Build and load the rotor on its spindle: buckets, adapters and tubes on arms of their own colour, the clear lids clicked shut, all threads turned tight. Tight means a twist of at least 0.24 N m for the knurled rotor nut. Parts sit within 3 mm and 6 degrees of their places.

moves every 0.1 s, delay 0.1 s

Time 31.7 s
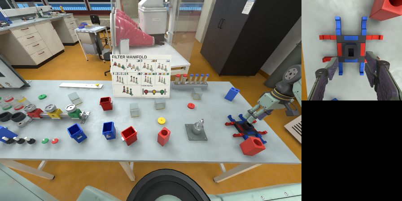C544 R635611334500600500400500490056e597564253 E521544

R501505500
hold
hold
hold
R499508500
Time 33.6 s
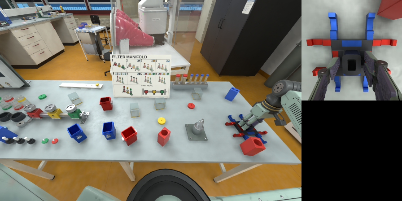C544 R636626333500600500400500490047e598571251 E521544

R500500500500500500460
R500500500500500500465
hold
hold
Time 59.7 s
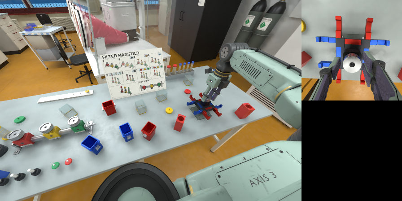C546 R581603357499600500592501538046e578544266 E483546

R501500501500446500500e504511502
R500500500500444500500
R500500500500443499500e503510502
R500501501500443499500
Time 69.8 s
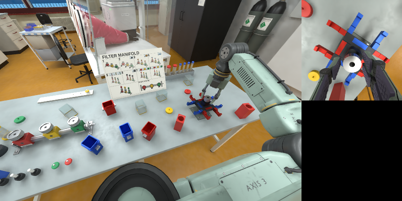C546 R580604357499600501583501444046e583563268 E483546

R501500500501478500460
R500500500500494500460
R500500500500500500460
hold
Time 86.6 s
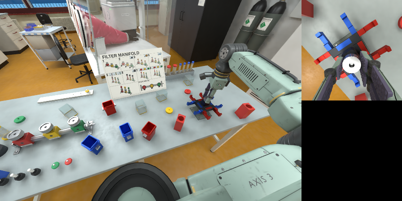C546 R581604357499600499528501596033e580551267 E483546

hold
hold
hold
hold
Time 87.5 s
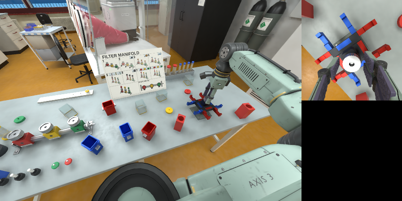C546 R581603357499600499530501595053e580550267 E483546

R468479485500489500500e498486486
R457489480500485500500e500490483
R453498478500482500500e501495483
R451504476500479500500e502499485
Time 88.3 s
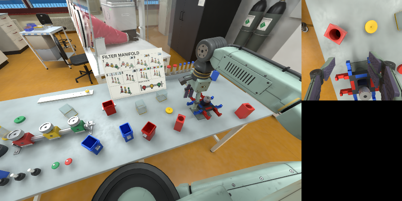C546 R551596343501600501488499599068e580545257 E483546

R452506478499474501500e502506504
R452506478500474501500e501505508
R451507478500474501500e500505512
R450507477500476501500e498503516
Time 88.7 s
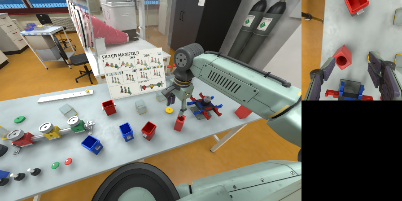C546 R528598332501600500448500585068e580547258 E483546

R451507477499478501500e497502520
R454510478499481501500e495501523
R458515480500484501500
R469518486500490501500
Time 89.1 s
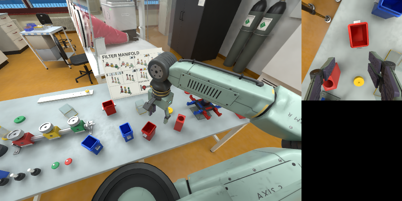C546 R508602322500600500423500564068e579547266 E483546

R482518492500494501500
R492512497
hold
hold
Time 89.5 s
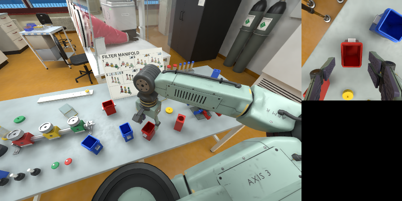C546 R499608318500600501417500555068e578548273 E483546

hold
R500512499
R500523498
R500525499
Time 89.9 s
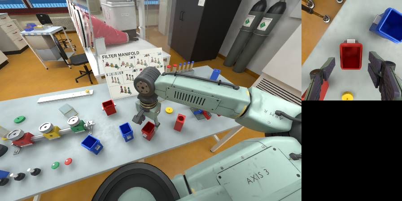C546 R499612318500600501417499555068e578549273 E483546

R500519500
R500511500e499501502
hold
hold
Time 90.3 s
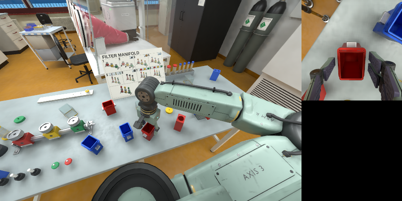C546 R499619317500600500417500555068e579552274 E483546

hold
R500500500500500500460
R500500500500500500460
R500500500500500500460
R500500500500500500460
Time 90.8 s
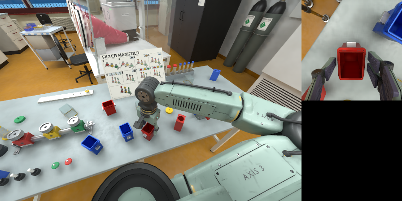C546 R499619318500600501417499555061e578552274 E483546

R500500500500500500460
R500500500500500500490
R500500500500500500490
R500500500500500500490
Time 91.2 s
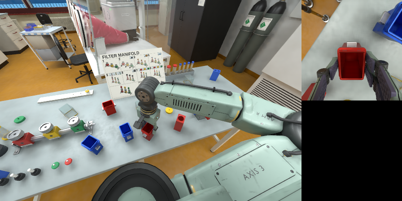C546 R499619317500600501417499555052e578552274 E483546

R500494500
R501484500500501500500
R502471500500502500500
R504458501499504500500
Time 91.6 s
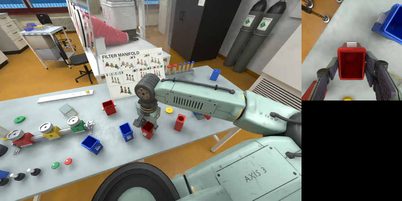C546 R499615317500600501417499556052e578551273 E483546

R508450502499506500500e496480487
R514449503500507500500e496480483
R522452505500508500500
R532457508500509500500
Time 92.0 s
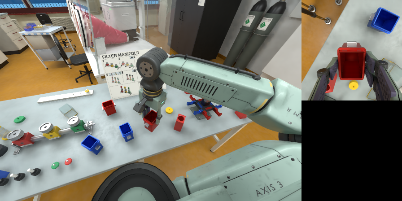C546 R504593319499600501422499563052e577544268 E483546

R541469510500510500500
R548480512500510499500e505502476
R552489513500510499500e505505478
R554495514500511499500e504506482
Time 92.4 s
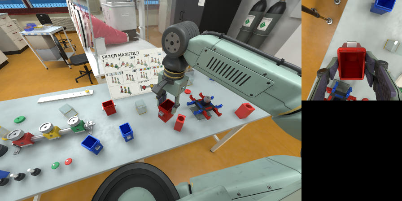C546 R521582323499600500432499573052e579543258 E483546

R554497514500511499500e504507484
R555497514500511499500e503506487
R553497513500511499500e503505489
R555498513500512499500e502504493
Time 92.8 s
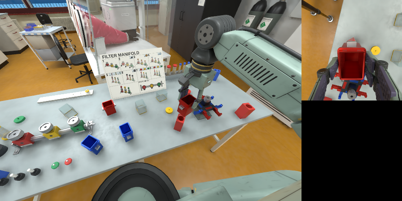C546 R544580329499600500444500583052e581546251 E483546

R555498514500511499500e501502498
R553498514501509499500e501502500
R554498514501509499500e501502503
R555500513500509499500e500502507
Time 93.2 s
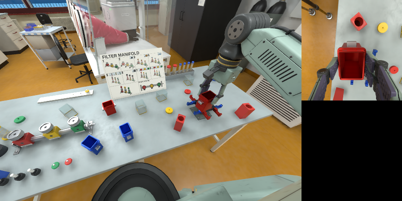C546 R567579335499600501458499591052e582548250 E483546

R548510512500508499500e501505507
R538524510500507499500e503511504
R523532507501505499500e504511499
R509531504501503499500e502504495
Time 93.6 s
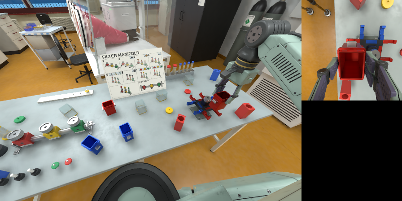C546 R585585339499600500468500595052e582550252 E483546

R501521501e500498494
R499509500e499497497
R500502500
hold
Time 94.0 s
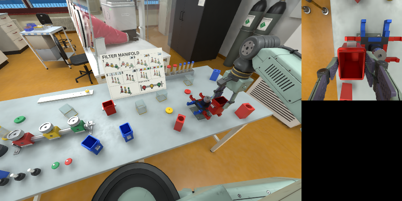C546 R586593340500600501470499595052e583551251 E483546

hold
hold
R500505500
R500510500
R500511499
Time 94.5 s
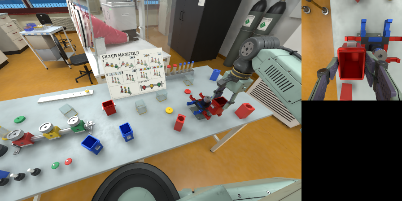C546 R586595340500600501470499595052e583552250 E483546

R499508500
R499507500500501500500
R500506500
R501504500
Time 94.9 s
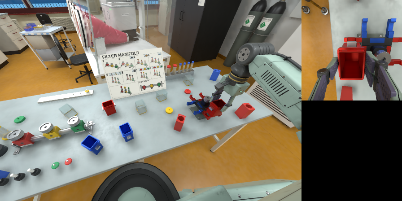C546 R586598339500600501470499596052e584554250 E483546

hold
hold
hold
R499511500
R499522500e502508498
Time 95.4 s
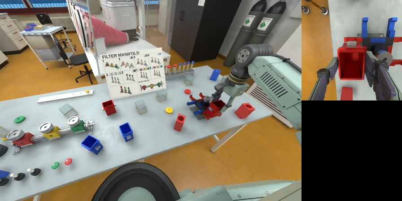C546 R586599339500600501471499596052e584555250 E483546

R500526500e503511498
R500520500e502508498
R500515499
R500510500
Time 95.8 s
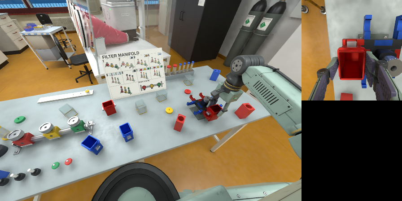C546 R586609339500600501471500596052e585559249 E483546

R500506500
hold
hold
R500502500500500500515
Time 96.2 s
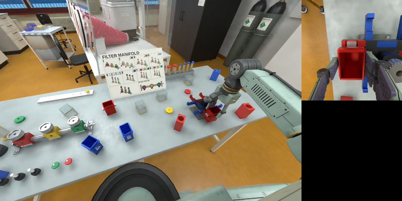C546 R586611340500600501471499596052e585560249 E483546

hold
hold
hold
hold
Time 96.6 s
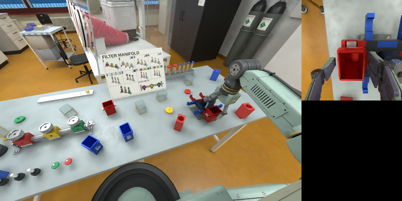C546 R586612339500600501471499596067e585560249 E483546

hold
R500493500
R500482500
R496470499500497500503
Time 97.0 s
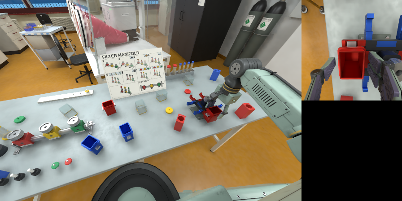C546 R586611339500600501471499596067e585560249 E483546

R488461498500493500503e495480501
R476465495500490500503e495480499
R461478492499486500500e497488497
R452491490499482500500e499496497
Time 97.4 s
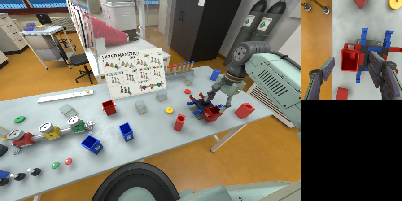C546 R579596338500600501460499592070e583553249 E483546

R448498490500479500500e500500497
R448502490500478501500e500501501
R447504490499476501500e501503505
R447504490499475501500e501504510
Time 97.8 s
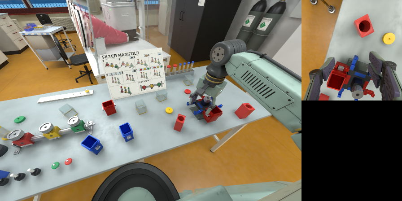C546 R557595333500600501434500575070e583552248 E483546

R447504490500474501500e500504514
R448504490500474501500e500504516
R447505490500472501500e499504521
R447505490499472500500e498503527
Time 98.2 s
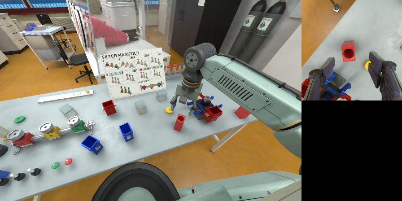C546 R535596329500600501411500545070e583553253 E483546

R446504489499472500500e496501531
R448503490500473501500e494500532
R447504490500474501500e492500536
R448504490500475501500e488499540
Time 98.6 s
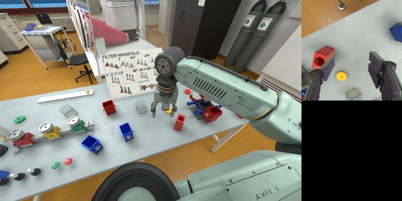C546 R515598325501600500401501511070e581553265 E483546

R447504490499475501500e484496543
R448504490499477501500
R447505490500479501500
R449507490500482501500
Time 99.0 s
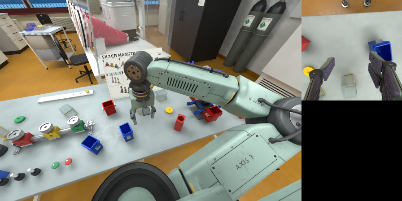C546 R491600320500600500404500472070e574551283 E483546

R451512490500483500500e469492543
R461516492500487500500
R476519496500493501500
R489515498500497501500
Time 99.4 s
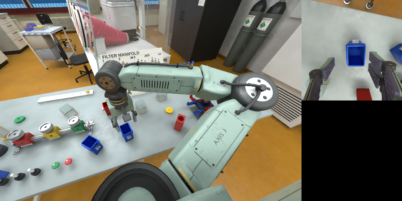C546 R473604316501600500412501452070e562548301 E483546

R496508500500499501500
hold
hold
hold
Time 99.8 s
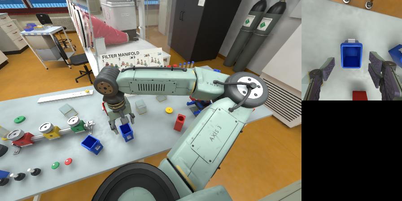C546 R470608316500600500413500450070e560550304 E483546

R500511500
R501522500
R501525499
R500519500e501506502
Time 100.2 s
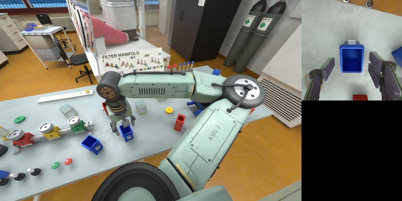C546 R471614316500600500413500450070e560552305 E483546

R500511500e500500500
Re501499499
hold
hold
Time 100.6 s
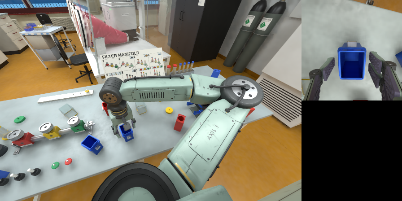C546 R471618316500600500413500450070e560553305 E483546

R500500500500500500460
R500500500500500500460
R500500500500500500460
R500500500500500500460
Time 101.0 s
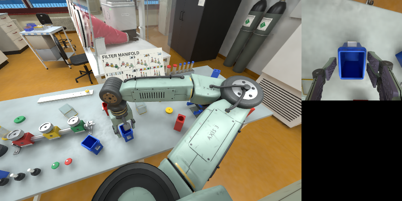C546 R471618316500600500413500450059e560553305 E483546

R500500500500500500460
R500500500500500500490
R500500500500500500490
R500500500500500500490
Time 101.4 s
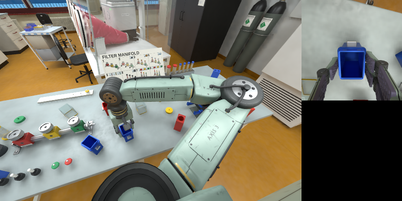C546 R471618316500600500413500450052e560553305 E483546

R500495500
R500486500
R501472500500501500500
R503458501500502500500
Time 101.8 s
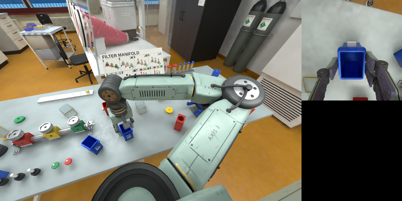C546 R471614316500600500413500450052e561553305 E483546

R508451503500502500500e503482487
R513449505500502500500e505483484
R520452508500502500500e509489482
R529458511500502500500e513494478
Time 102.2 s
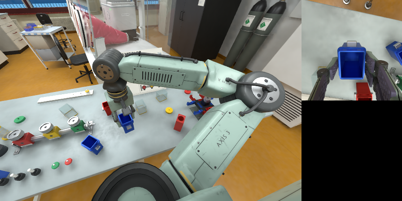C546 R475594317500600500412500453052e562546300 E483546

R537468514499503499500
R545478517499503499500
R549489519500503499500e521505468
R551495519500503500500e519499462
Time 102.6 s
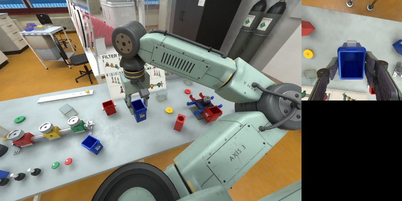C546 R491582324499600500410499456052e569547290 E483546

R551497518500504499500e516500466
R552498520501504499500e512496466
R551498520501503499500e509497471
R552497520500503499500e508503479
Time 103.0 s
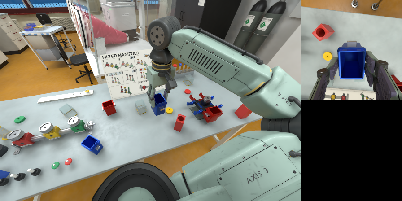C546 R512581332500600500408500460052e576547275 E483546

R551498519500503500500e505500482
R552499520500503499500e502492481
R552498519501503499500e502496486
R551497519501503499500e502502494
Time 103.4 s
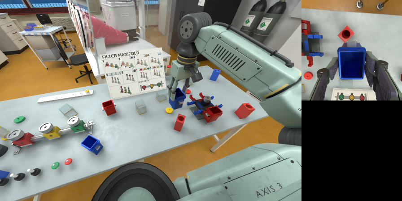C546 R534580340500600499407499464052e578546267 E483546

R552499520501503499500e502505499
R551501520500503499500e502506502
R546510518500503499500e503510503
R535523514e502505499
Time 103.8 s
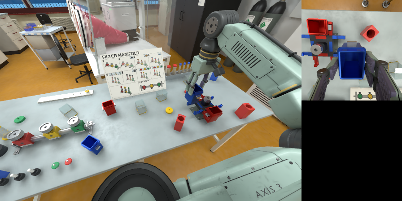C546 R556580348499600500405499468052e579548266 E483546

R522530509501501499500e501500495
R510529504e502502494
R503521501501501500500
R500509501
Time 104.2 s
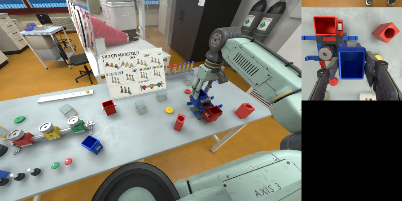C546 R564590351500600500405500470052e580550265 E483546

hold
R499500500
hold
hold
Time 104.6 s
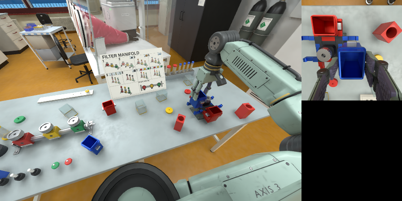C546 R564593351500600500405500470052e581551264 E483546

R500499500
R500503500
R500509500
R500513499
R500513499
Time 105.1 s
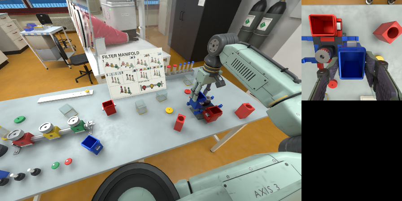C546 R564596351500600500405500470052e581552264 E483546

R500509500
hold
hold
hold
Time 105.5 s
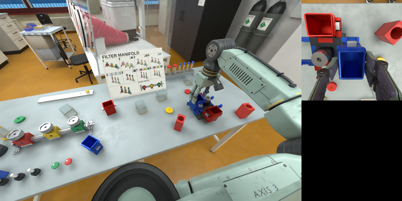C546 R564599351500600500405500470052e582554264 E483546

R500511500
R500523500e503510498
R500525500e503510498
R499520499e502507499
